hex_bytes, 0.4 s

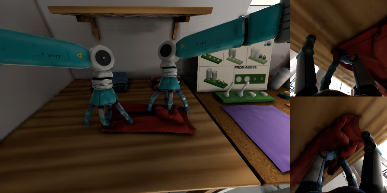R 92 277 283, 1 88 -47, -3 -47 -88, 0, tips 0 -9 121, 75 0 122, 0 4 119, -75 0 122. L -134 285 221, 2 93 -37, -5 37 93, 0, tips 0 7 121, 75 0 122, 0 -6 120, -83 0 119. Base. Head -11 37. Camera 1077, 0 61 80, 100 0 0

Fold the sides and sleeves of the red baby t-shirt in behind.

7F27BC79D800800800FFF80072B8718988007B48009238C174A80079A8088557AE800800800F2D80088982B8A78007AA8007458447A78007B6800800800800800
